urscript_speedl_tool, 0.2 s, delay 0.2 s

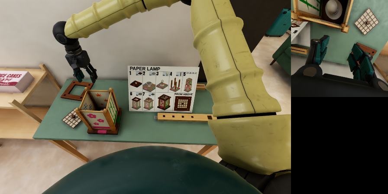R -308 473 506, 1 100 -1, -100 1 9, 62. Base. Head -15 52. Camera 746, 0 78 62, 100 0 0

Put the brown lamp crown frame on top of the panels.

speedl(in_tool([-0.103, 0.131, 0.151, -0.01, 0.01, 0.07]), a=5)
rq_move(114)
set_base([0.000, 0.000, 0.00])
set_head([0.00, 0.00])
